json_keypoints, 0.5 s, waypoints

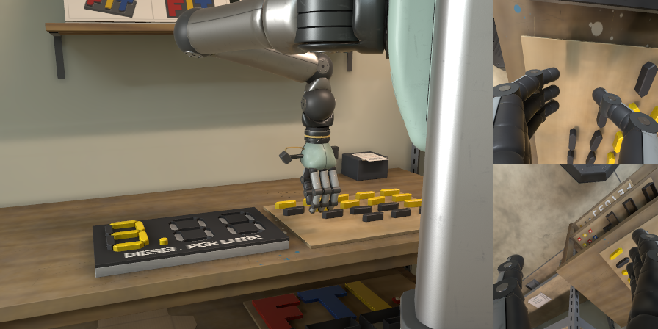R 397 -144 277, 0 0 -100, 0 100 0, 126, tips 0 -75 145, 23 74 147, 0 74 147, -23 74 147. L 403 303 78, -1 0 -100, 81 59 0, 40, tips 0 30 145, 23 -28 147, 0 -28 147, -23 -28 147. Base. Camera -683 144 425, 93 28 -23, 29 -96 -1
{"right": {"points": [396.8, -143.4, 397.3, 396.6, -216.8, 277.5, 396.6, -70.7, 277.1], "thumb": [0.0, -75.3, 145.1], "index": [23.0, 73.6, 146.7], "middle": [0.0, 73.6, 146.7], "ring": [-23.0, 73.6, 146.7]}, "left": {"points": [404.0, 302.8, 198.2, 427.6, 320.7, 78.2, 379.1, 285.6, 78.3], "thumb": [0.0, 29.9, 144.8], "index": [23.0, -27.8, 146.9], "middle": [0.0, -27.7, 146.8], "ring": [-23.0, -28.1, 146.7]}, "base": [0.0, 0.0, 0.000]}

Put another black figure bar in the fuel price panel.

{"right": {"points": [397.2, -145.3, 396.5, 396.8, -218.5, 276.6, 396.8, -72.4, 276.3]}, "left": {"points": [504.3, 170.8, 179.8, 528.3, 188.9, 59.8, 478.9, 153.9, 59.9], "thumb": [0.0, 30.7, 144.6], "index": [23.0, -28.0, 146.8], "middle": [0.0, -27.8, 146.8], "ring": [-23.0, -27.6, 146.7]}, "base": [0.1, 0.1, 0.000]}
